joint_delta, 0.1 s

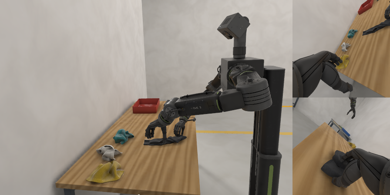R joints 16 58 -57 76 -37 41 66, 394 -276 22, 12 31 -94, 34 88 33, 49, tips 13 10 104, 17 71 105, 3 72 105, -11 69 102, -23 69 92. L joints 62 89 -77 112 96 -36 -18, 459 354 272, 7 -5 -100, -82 57 -8, 66, tips 12 0 104, 18 -78 105, 4 -79 105, -11 -79 102, -23 -80 90. Torso joints 863. Base. Camera 302 1257 676, 21 -95 -22, -98 -20 -6

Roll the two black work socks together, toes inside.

R504494495498494496504481t501515498i500491500m500494500r500496500l500498500 L500501500501500500500501t500500500i500500500m500500500r500500500l500500500 B500500500
